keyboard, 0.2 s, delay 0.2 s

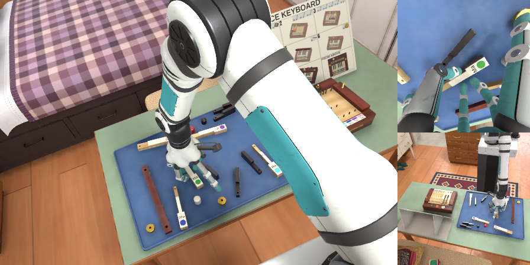R -136 791 502, 0 100 0, -86 0 -51, 25, tips 0 -21 147, 113 -37 129, 12 17 147, -12 16 147, -112 -36 129. Base. Camera 826, -10 77 63, 99 13 0

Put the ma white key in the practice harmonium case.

> f1
